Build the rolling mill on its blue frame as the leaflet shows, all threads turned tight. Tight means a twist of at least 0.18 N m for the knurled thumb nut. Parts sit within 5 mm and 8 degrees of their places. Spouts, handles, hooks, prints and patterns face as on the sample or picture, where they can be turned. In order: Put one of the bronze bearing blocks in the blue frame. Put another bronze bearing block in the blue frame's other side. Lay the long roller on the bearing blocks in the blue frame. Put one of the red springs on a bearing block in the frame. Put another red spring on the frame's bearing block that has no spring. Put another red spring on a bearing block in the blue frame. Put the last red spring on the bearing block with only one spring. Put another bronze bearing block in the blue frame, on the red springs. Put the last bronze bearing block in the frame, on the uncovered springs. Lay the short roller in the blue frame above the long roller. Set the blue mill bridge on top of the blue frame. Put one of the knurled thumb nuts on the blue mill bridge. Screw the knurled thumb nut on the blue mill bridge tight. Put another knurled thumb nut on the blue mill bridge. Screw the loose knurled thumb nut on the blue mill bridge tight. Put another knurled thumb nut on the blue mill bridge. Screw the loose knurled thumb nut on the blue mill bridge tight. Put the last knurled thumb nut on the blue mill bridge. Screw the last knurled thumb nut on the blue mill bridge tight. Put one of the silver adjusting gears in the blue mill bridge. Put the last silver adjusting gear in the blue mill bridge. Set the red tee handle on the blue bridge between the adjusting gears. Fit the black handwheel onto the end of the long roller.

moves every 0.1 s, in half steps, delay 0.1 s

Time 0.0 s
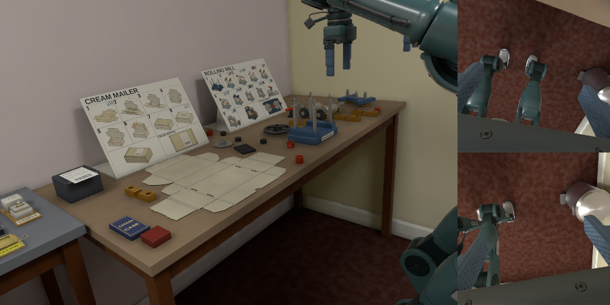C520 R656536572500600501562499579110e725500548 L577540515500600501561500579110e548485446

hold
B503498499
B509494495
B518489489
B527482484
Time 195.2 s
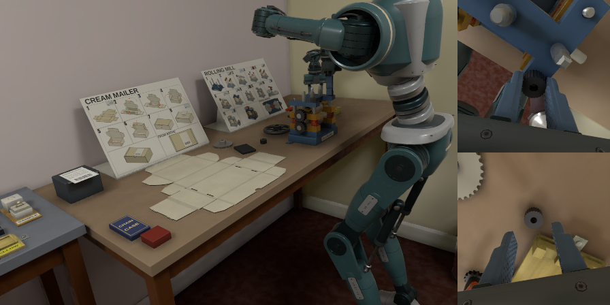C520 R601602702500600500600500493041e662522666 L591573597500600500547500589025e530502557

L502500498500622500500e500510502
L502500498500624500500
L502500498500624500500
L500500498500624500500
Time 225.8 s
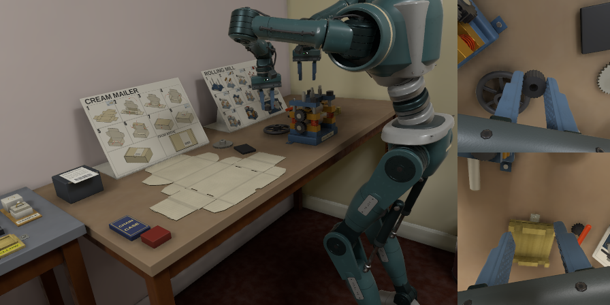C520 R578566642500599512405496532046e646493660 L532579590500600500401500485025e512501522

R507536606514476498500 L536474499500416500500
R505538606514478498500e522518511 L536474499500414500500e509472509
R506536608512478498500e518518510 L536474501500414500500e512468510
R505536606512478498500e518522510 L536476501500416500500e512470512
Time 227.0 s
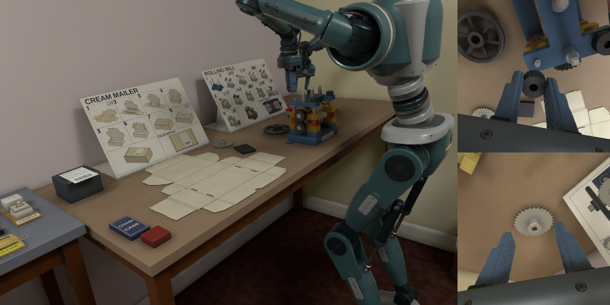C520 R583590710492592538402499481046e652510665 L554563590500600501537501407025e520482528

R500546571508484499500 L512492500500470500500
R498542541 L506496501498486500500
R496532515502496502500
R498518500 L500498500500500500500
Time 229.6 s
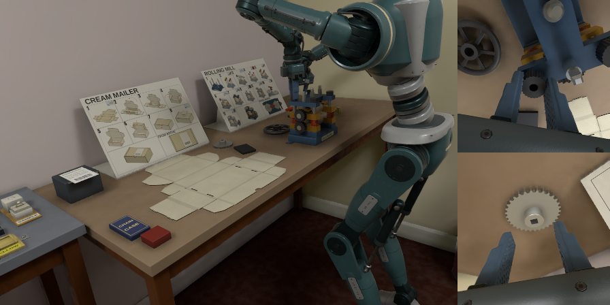C520 R583599720489591541404500474046e648517664 L555572590500600501508501400025e519486531

L500504500502620502500
L500504500502620502500
L500504500502620502500e493514497
L500504500502620502500
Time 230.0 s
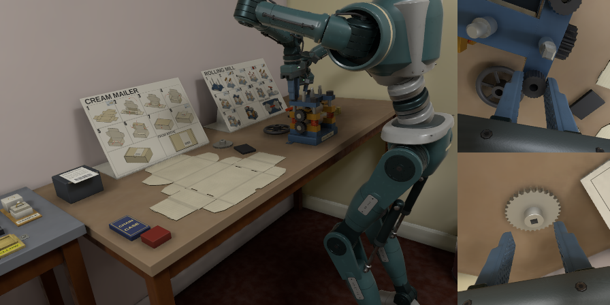C520 R583599720489591541404500474046e648517664 L555572590500600501422501437025e517492530

L500504500502618502500
L500504500502618502500
L500504500502618502500e496514499
L500504500504620501500
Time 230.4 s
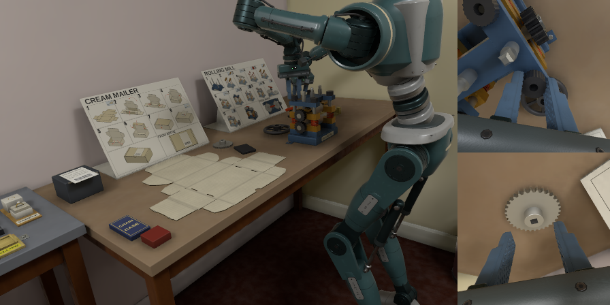C520 R583599720489591541404500474046e648517664 L555573590500600501400500507025e516494530

L502504500504620499500
L502504500502618500500e496512499
L502504500502618500500
L502504500502620500500
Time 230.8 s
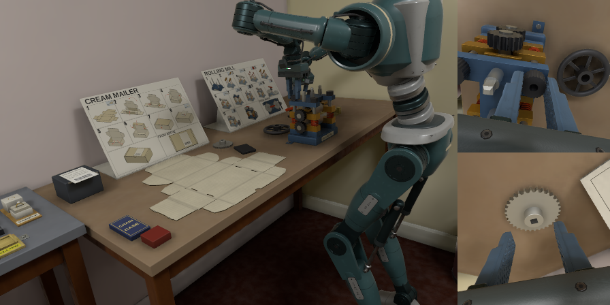C520 R583599720489591541404500474046e648517664 L555573590500600501440499580025e515497530

L502504500502620500500
L502504500502620500500e495508495
L502504500502618500500
L502504500502620500500
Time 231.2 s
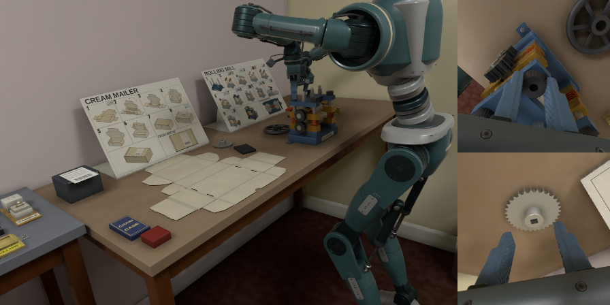C520 R583599720489591541404500474046e648518664 L555573590500600501522500598025e514499530

L502504500502620500500
L502502500502620500500e495510495
L502502500502618500500
L502502500502618500500
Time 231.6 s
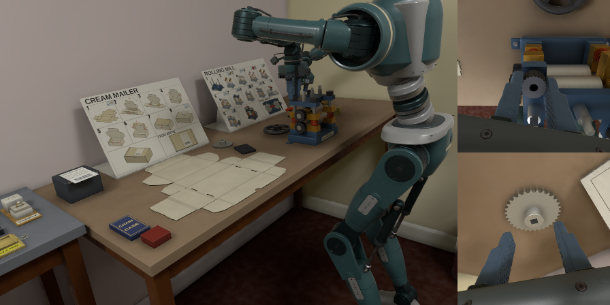C520 R583599720489591541404500474046e648518664 L555573590499600501588500547025e513502530

L502502500502618500500e497508496
L502502500502612500500
L502502500502572500500
L502502500502528500500
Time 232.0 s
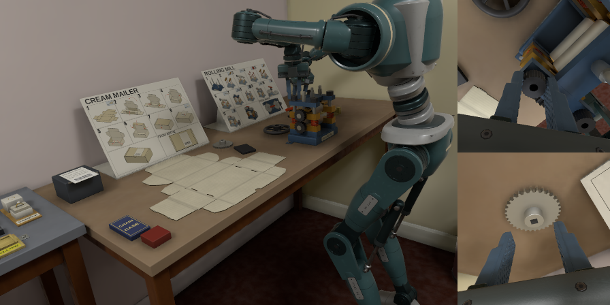C520 R583599720489591541404500474046e648518664 L555573590499600501595501469025e513503529

hold
hold
L502502500502450498510
L502502500502402498509e502492500
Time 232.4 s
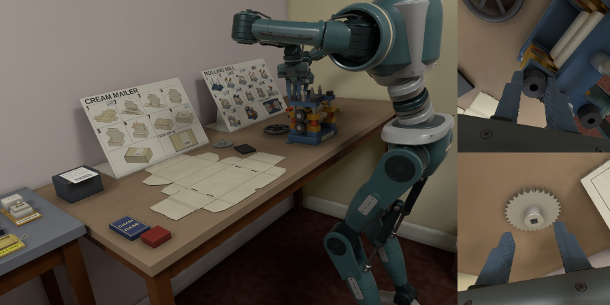C520 R583599720489591541404500474046e648518664 L555573590499600501597501476027e513504529

L500502500502380498500
L500500500500378500500
L500500498500378498500e502492500
L500500500500378498500
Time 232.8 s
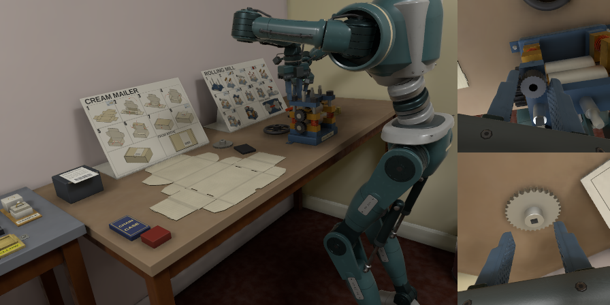C520 R583599720489591541404500474046e648518664 L555573590500600501586500551034e513502529

L500498500500378498500
L500500500500380500500e504486501
L500500500500380500500
L500500500500380498500
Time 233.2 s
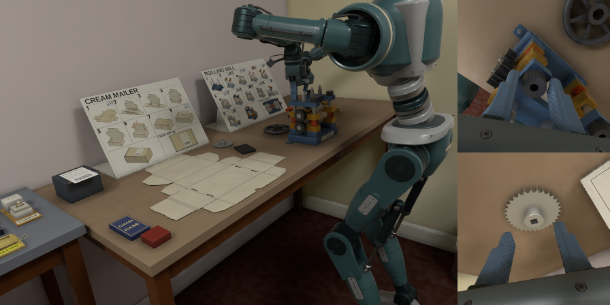C520 R583599720489591541404500474046e648518664 L555573590500600502505498600034e514499529

L498498500500378498500e504486501
L498500500500378498500
L500500500500378500500
L500500500500378500500
